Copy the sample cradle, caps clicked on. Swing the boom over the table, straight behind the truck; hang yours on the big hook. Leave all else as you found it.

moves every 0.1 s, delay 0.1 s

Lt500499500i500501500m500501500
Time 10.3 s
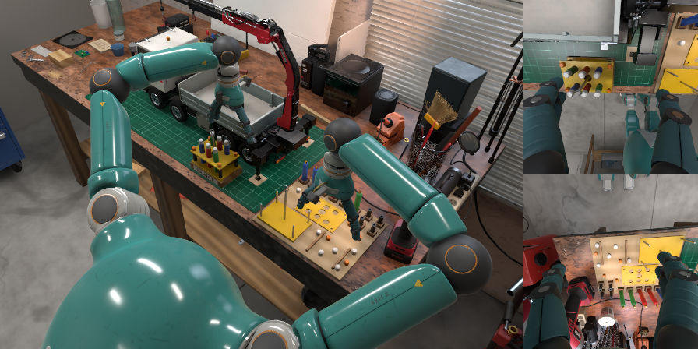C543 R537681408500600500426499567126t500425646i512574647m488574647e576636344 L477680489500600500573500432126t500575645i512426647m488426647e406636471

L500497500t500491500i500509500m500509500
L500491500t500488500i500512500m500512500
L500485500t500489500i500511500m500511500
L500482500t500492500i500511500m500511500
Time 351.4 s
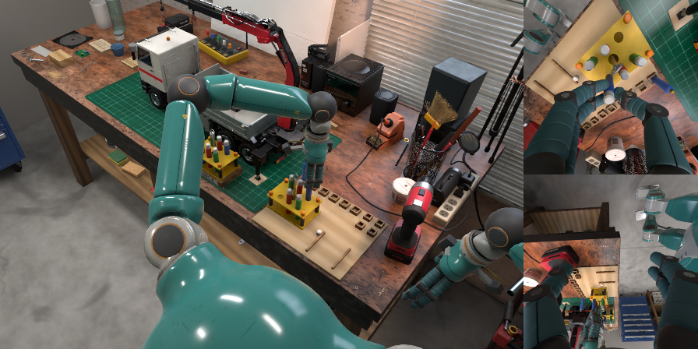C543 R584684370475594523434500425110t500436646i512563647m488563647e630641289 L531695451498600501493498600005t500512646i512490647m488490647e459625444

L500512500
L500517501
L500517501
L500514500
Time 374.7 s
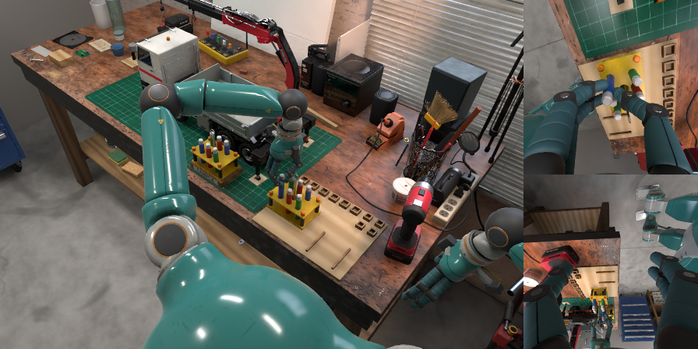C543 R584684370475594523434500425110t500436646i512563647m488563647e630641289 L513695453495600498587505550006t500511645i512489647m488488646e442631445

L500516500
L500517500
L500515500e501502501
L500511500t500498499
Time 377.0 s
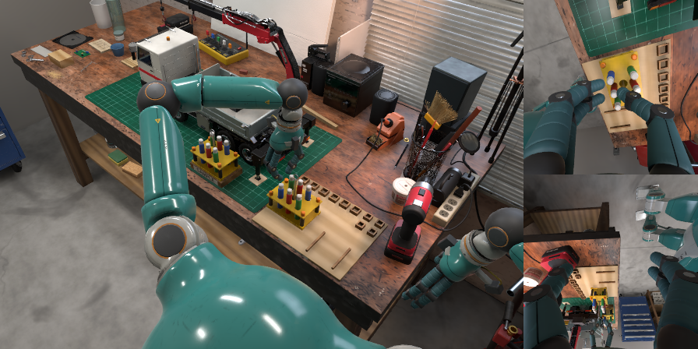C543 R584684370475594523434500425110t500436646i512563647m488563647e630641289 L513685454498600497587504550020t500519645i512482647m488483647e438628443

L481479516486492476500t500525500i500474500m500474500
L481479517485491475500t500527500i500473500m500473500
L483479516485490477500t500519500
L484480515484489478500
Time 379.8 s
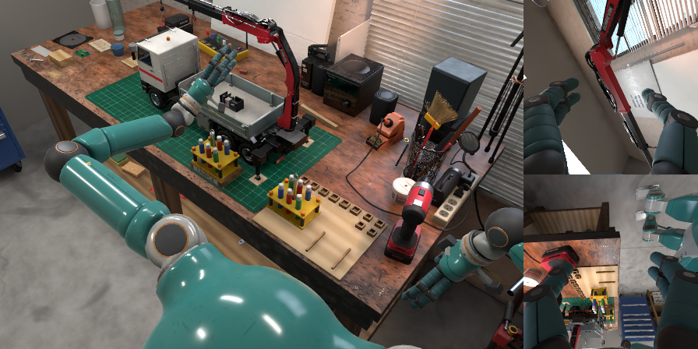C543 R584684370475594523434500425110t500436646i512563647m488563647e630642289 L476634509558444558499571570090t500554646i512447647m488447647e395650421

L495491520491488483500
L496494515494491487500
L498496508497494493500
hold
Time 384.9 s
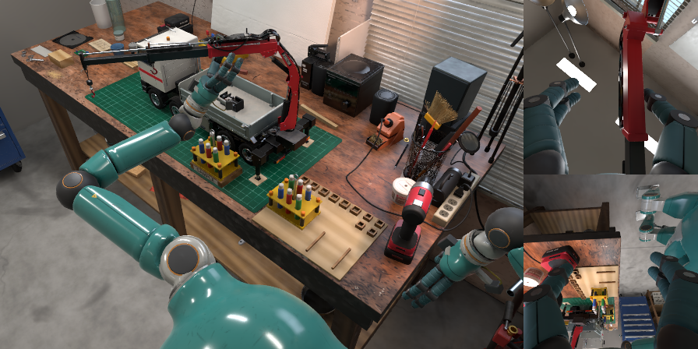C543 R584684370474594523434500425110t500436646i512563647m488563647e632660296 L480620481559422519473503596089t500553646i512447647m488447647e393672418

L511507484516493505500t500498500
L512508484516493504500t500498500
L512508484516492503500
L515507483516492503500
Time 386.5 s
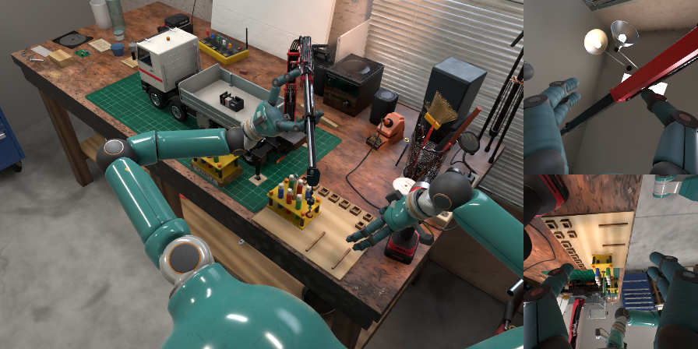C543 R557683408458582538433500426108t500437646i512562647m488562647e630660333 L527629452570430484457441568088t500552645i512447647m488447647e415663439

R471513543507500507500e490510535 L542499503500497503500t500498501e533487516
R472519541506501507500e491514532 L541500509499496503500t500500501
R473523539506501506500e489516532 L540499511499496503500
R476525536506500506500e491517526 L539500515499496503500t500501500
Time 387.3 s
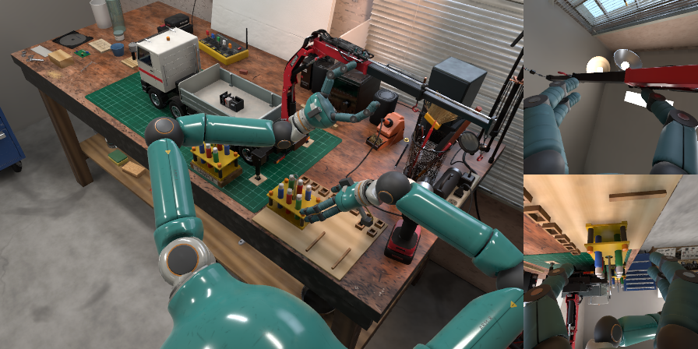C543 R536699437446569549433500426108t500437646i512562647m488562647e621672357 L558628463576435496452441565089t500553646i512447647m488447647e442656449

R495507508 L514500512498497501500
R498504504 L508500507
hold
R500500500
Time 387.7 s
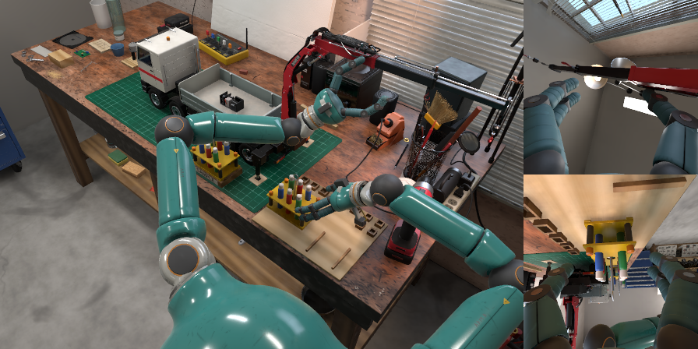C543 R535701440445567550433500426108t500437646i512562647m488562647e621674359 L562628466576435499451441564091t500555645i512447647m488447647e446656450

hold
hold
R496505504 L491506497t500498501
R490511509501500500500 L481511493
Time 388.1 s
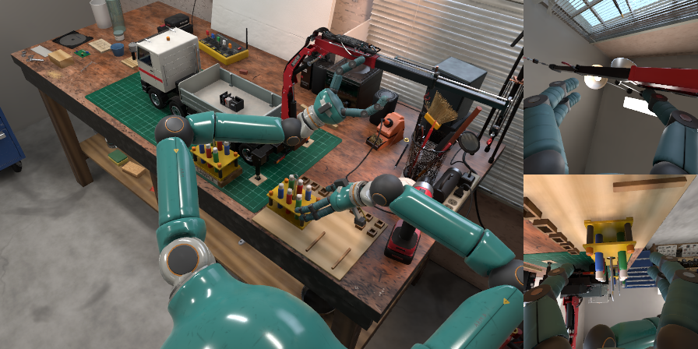C543 R535702440445567550433500426108t500437646i512562647m488562647e620674359 L561629465576435499451441564090t500554645i512447647m488447647e444656450

R484518515 L473516486500500501500
R481521518501501500500 L471518479502502503500t500501500
R483520517501501500500 L478517474505505508500
R486517514 L488512471507508512500
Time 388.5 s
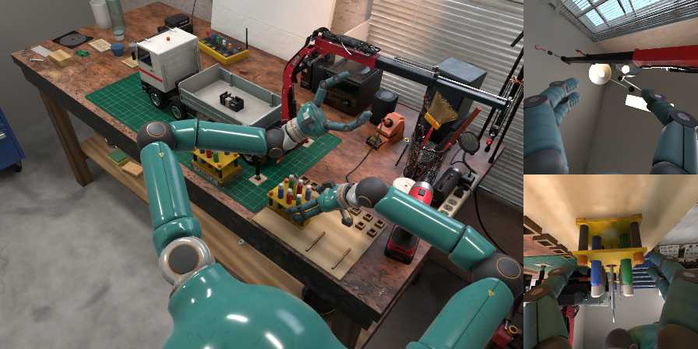C543 R527710447446567551432501426108t500437646i512562647m488562647e615678366 L550636457580440495456437564090t500554646i512447647m488447647e431659447

R490512510e491503509 L496507472508509514500e482494490
R494507506t500503500i500496500m500496500 L500505475507510515500
R497502503t500504500 L501505479506510516500
Ri500496500m500496500 L500505482506509516500
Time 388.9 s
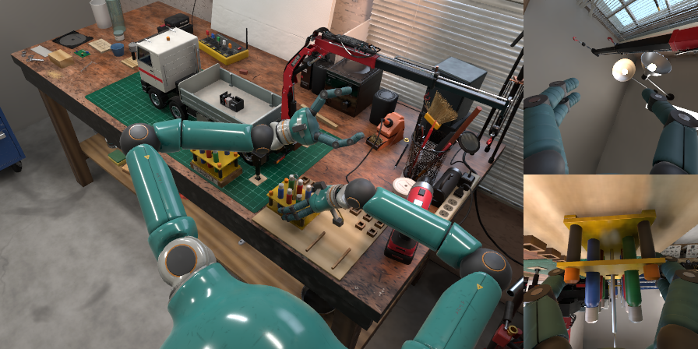C543 R524714450446567551432501426103t500439646i512560647m488560647e612679369 L550640446589460478481423561090t500554646i512447647m488447647e425657443

Rt500503500i500495500m500495500 L499504483505509516500e493497495
L497504484504509516500e495498496
Rt500502500i500495500m500495500 L494505487502508516500e495496495
Rt500503500i500495500m500495500 L491506490500508517500e494496495
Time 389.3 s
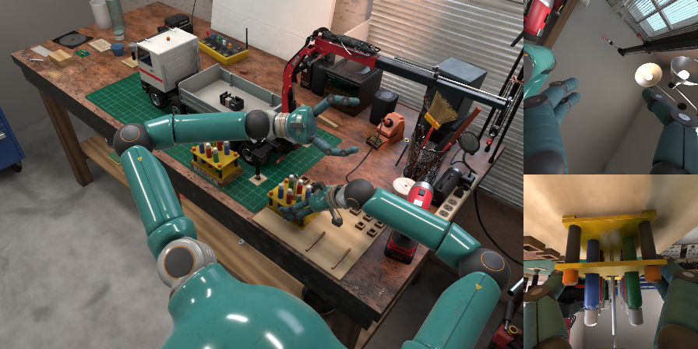C543 R524714450446567551432501427096t500442646i512555647m488555647e612680369 L548642439592482466506419558090t500554646i512447647m488447647e422655441

Ri500495500m500495500 L486508493498507518500e492497494
Rt500503500i500495500m500495500 L482510497497506518500e490500494
Rt500504500i500495500m500499500 L478511500495505517500e488504494
Rt500504500i500495500m500501500 L475511503493503517500e487508495
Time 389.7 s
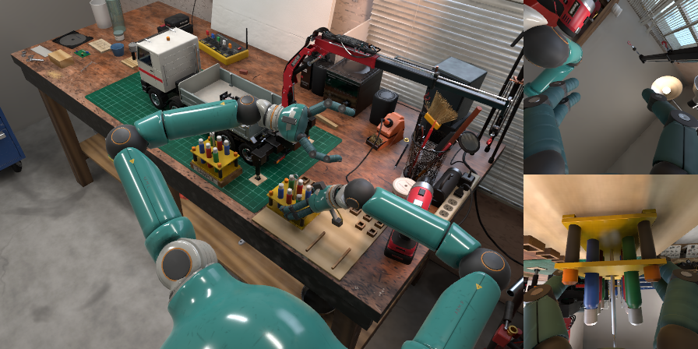C543 R524714450446567551432501426088t500446646i512549647m488551647e612680369 L541646437591504458531426560090t500554646i512447647m488447647e418656439

Rt500504500i500495500m500501500 L472511505491501517500e485510494
Rt500504500i500495500 L470510507490500516500e485510493
Rt500504500i500495500 L470508509489498515500e485511493
Ri500495500 L471506510489496515500
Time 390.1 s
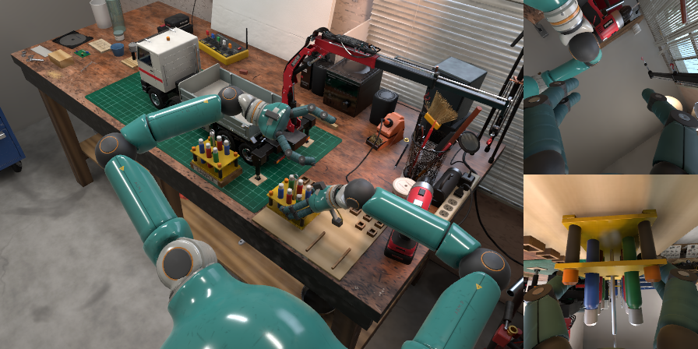C543 R524714450446567551432501427080t500450646i512543647m488552647e612680369 L528651440588518457545445570090t500554646i512447647m488447647e411660436

R500500500t500503500i500495500 L473505509489495514500
Rt500503500i500495500 L475502508490493513500
Rt500503500i500495500 L477500508491491513500
Rt500499500i500499500 L477499508492489512500
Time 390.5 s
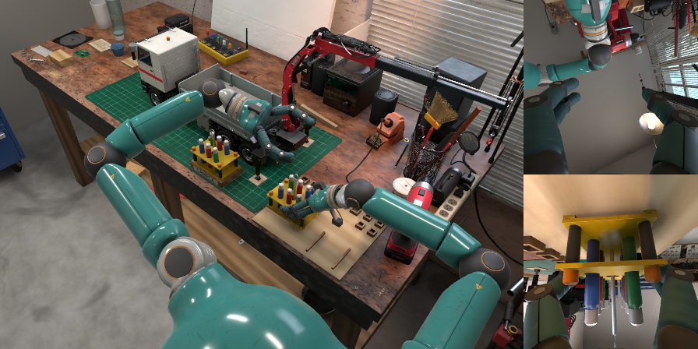C543 R524714450446567551432501427076t500452646i512539647m488552647e612680369 L517652444588529463546466582090t500554646i512447647m488447647e406663432

Rt500504500i500497500m500495501 L477499508492488511500
Rt500510499i500493499m500491500 L478499508493487511500
Rt500514499i500490499m500489500 L479498508494486510500
L480498508494486510500
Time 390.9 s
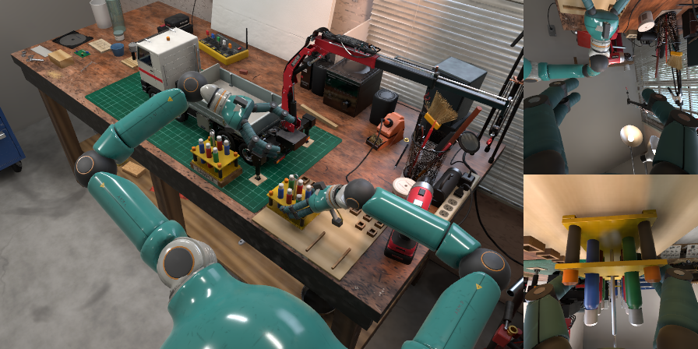C543 R524714450446567551432501426072t500454645i512537646m488551647e612680369 L507652448589539477532482593090t500554646i512447647m488447647e401666427

Rt500515499i500490499m500487500 L480498509494486510500
L480497510495485510500
Rt500514499 L481496510495485510500
L482496510495486510500
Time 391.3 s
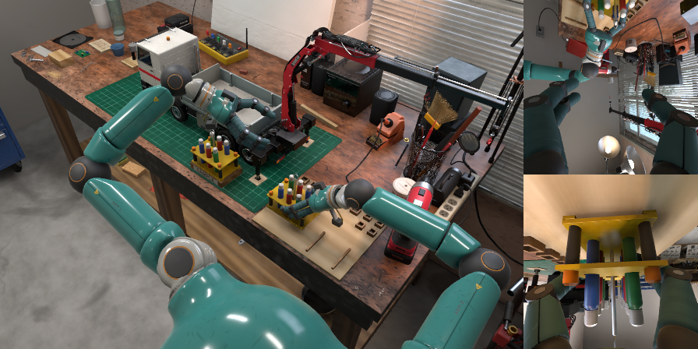C543 R524714450446567551432501426071t500455645i512536646m488550647e612680369 L498651452586551492513493599090t500554646i512447647m488447647e399667425

L485496509495488508500
L489496507496491506500
L494498504498495504500
hold
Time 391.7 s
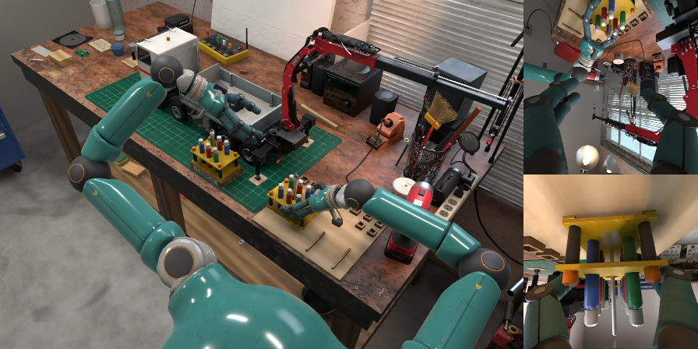C543 R524714450446567551432501427071t500455645i512536646m488550647e612680369 L493650456581558500499500600090t500554646i512447647m488447647e399665425

hold
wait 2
R500491500
R500481499499501500500
R503468497498502500500
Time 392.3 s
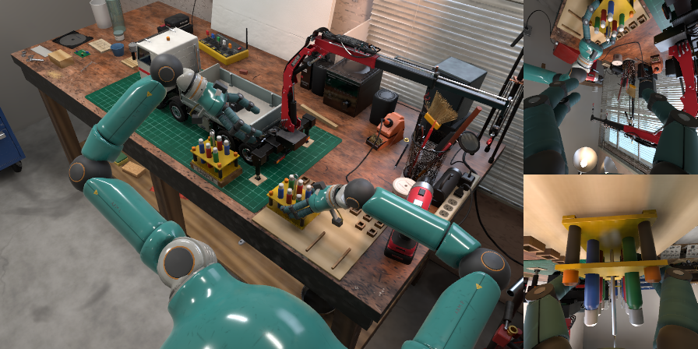C543 R524712450446567551432501427071t500455645i512536646m488550647e611678370 L493650456581558501499500600090t500554646i512447647m488447647e399665425

R508459494
R515454489500502500500e508475486
R523454484e513476480 L501500499
R528457480501501500500e516481476 L507499494
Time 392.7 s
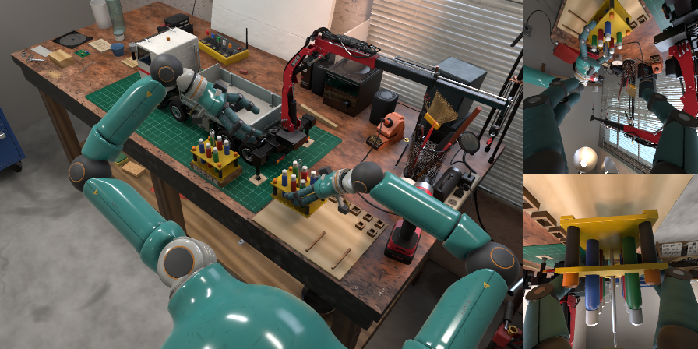C543 R529695447447568552430500429071t500455645i512536646m488550647e615668364 L493650456581558500499500600090t500554646i512447647m488447647e399665425

R532462478501501500500e518484472 L516500489500499500500
R535465476500501500500 L526500483500498500500
R537468475500501500500 L534500477500497500500
R539472474500501500500 L540501474500497500500
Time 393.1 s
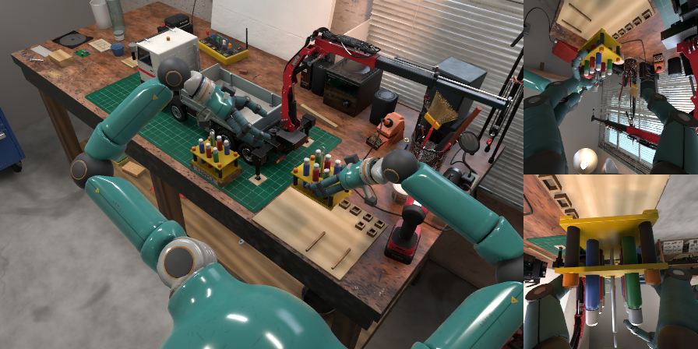C543 R543678437448567553429501430071t500455645i512536646m488550647e623663351 L502649450581558502498500600090t500554646i512447647m488447647e402663428

R541474474500501500500 L544501473500497500500
R543476475500501500500e515496465 L546500474500497499500
R544478475500502500500e513496464 L547500475500496499500e533485521
R544481475499503500500e511498466 L547500476500496499500
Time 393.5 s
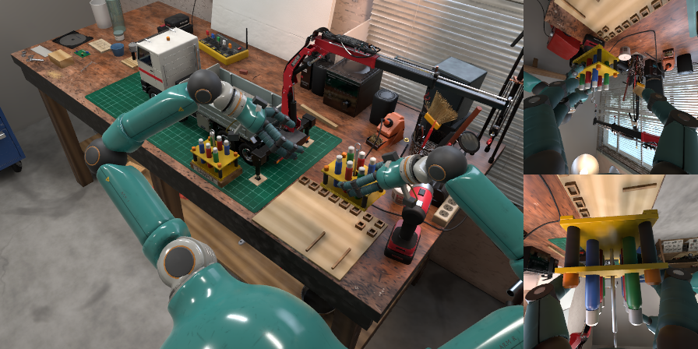C543 R561668426449567554428501431071t500455645i512536646m488550647e630662336 L521649439581558506493500600090t500554646i512447647m488447647e414656436

R546485475499503500500e510500464 L548501477500497499500
R548489476500504500500 L549499478501497499500
R549494478500506500500 L549500479500496500500
R550497482499507500500 L550500480500496499500
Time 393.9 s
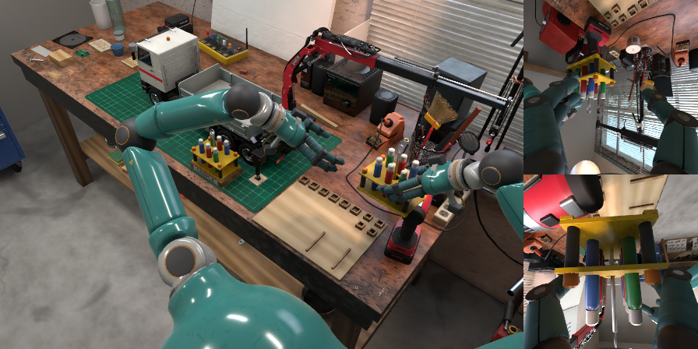C543 R581662416452567557424500435071t500455645i512536646m488550647e634663321 L542649430581557510488500599090t500554646i512447647m488447647e434648443

R552500486499507500500 L550500483501497499500e555486508
R553501491500507500500 L550500485501497499500e556489505
R554502495500508500500 L551500487500497499500e553488499
R554503500500507500500 L551500489500497499500
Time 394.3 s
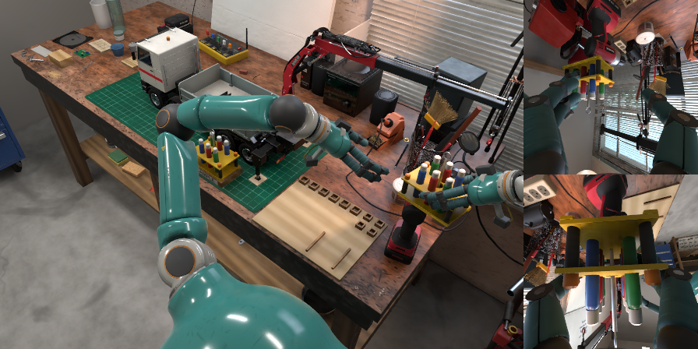C543 R604662411458567561417500444071t500455645i512536646m488550647e635665311 L564650423581557514483500599090t500554646i512447647m488447647e458642445

R551504505500506500500 L550499490500497499500
R546504510e500502509 L545499492500497499500
R539502512500502499500e499499514 L538500494501497499500
R529500511 L529499496
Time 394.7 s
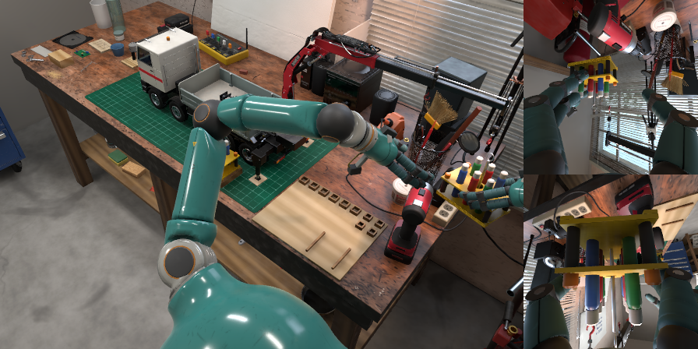C543 R626664413462567564414499449071t500455645i512536646m488550647e635666315 L585649419581557517479500598090t500554646i512447647m488447647e477639441

R521499509500501500500 L521499497500499499500
R514499507 L513499498
R508499505 L507500499
L503500500
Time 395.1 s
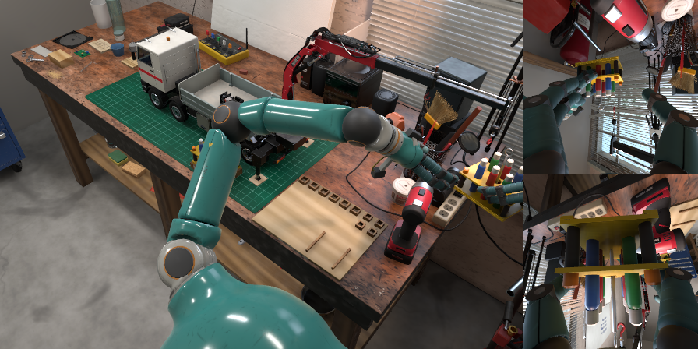C543 R634665417463567564413499450071t500455645i512536646m488550647e634666320 L593649418581556518478500597090t500554646i512447647m488447647e483639439

hold
hold
hold
hold
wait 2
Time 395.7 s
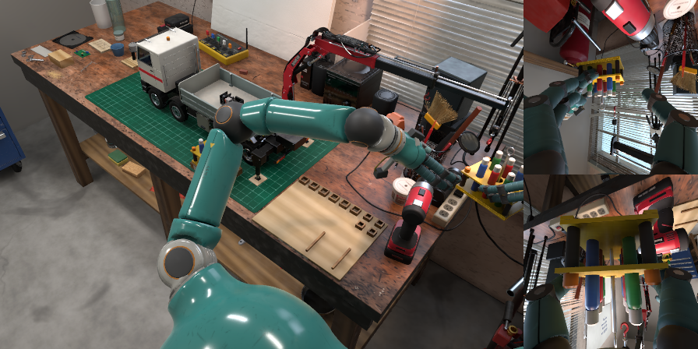C543 R635665417463567564413500450071t500455645i512536646m488550647e634666320 L594649418581556518478500597090t500554646i512447647m488447647e483639439

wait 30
Ri500492500m500488499
hold
hold
hold
hold
hold
hold
hold
hold
hold
hold
hold
hold
hold
hold
hold
R497499504501501500500
R494499509502503501500
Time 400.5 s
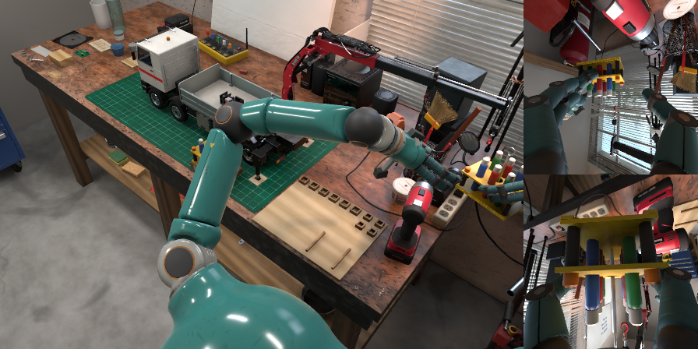C543 R635665418463567564413500451072t500455645i512536646m488551646e634666320 L594649418581556518478500597090t500554646i512447647m488447647e483639439

R492499511502503501500
R492499510502503501500
R493499510502503501500
R494499510502504501500
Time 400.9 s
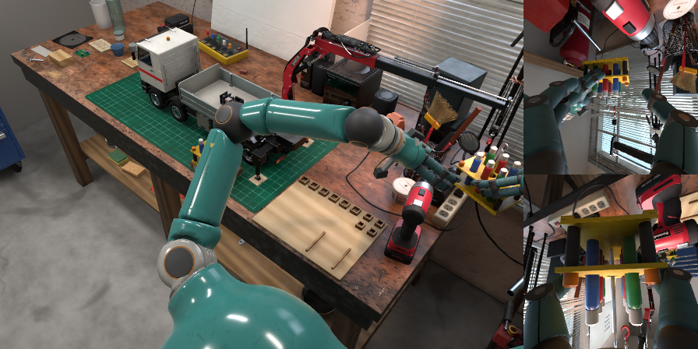C543 R631664422465565568411500455072t500455645i512536646m488551646e635666321 L594649418581556518478500597090t500554646i512447647m488447647e483639439

R494499509502504500500
R495500507502503500500
R496500505
R497499502501501501500
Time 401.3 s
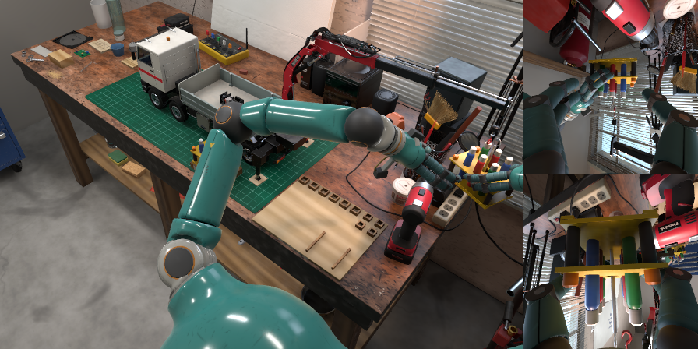C543 R629664426468563571409500459072t500455645i512536646m488551646e635667322 L594649418581556519478500597090t500554646i512447647m488447647e483639439

R493499499
R490500497
R490499496
R491499496e500496494
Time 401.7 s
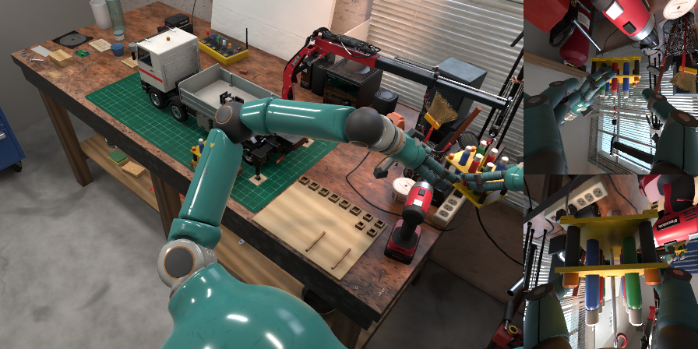C543 R626665426468563571409500459072t500455645i512536646m488551646e635667320 L594649418581556518478500597090t500554646i512447647m488447647e483639439

hold
hold
hold
hold
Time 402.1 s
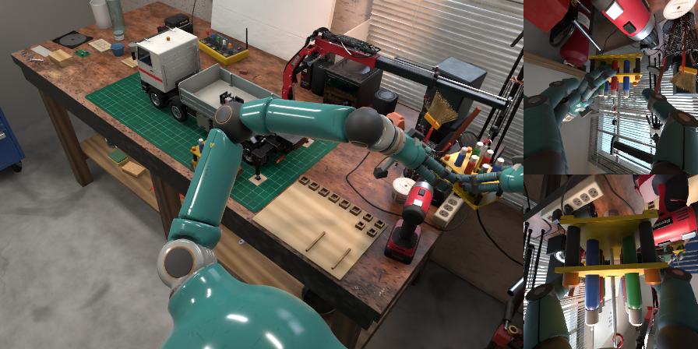C543 R624664425468563571409500459072t500455645i512536646m488551646e635666319 L594649418581556518478500597090t500554646i512447647m488447647e483639439

hold
hold
R500500499
R500501500
R500502500
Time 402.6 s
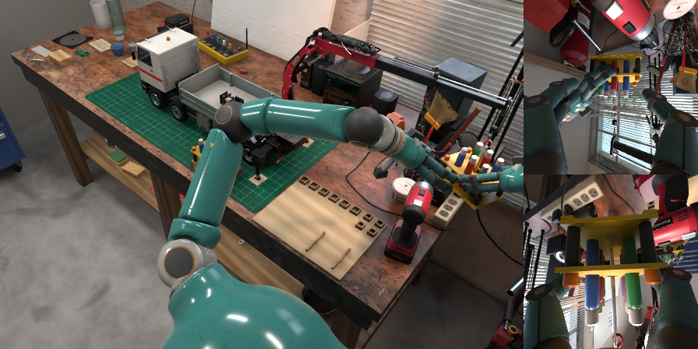C543 R624665425468563571409500459072t500455645i512536646m488551646e635666318 L594649418581556518478500597090t500554646i512447647m488447647e483639439

R501503500
R502503500
R502503501
R502502501
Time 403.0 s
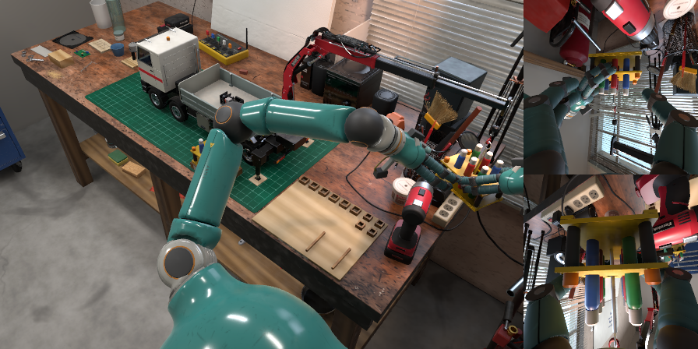C543 R625666425468562571409500459072t500455645i512536646m488551646e635667318 L594649418581556518478500597090t500554646i512447647m488447647e483639439

R501502500
R500503500
R500503499
R500499500
